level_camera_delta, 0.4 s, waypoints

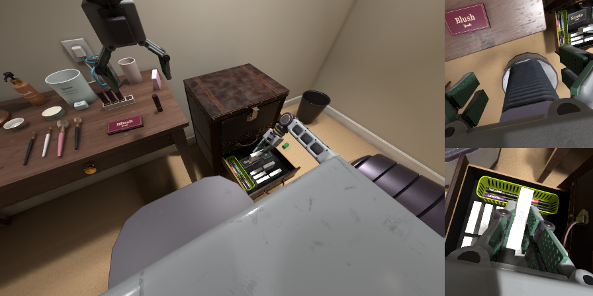R 210 689 500, -54 80 -26, -43 0 90, 18. L -201 193 364, 0 100 0, 88 0 48, 112. Camera 1150, 0 79 61, 100 0 0

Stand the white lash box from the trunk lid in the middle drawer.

R500580510501499499492 L500500500500500500500
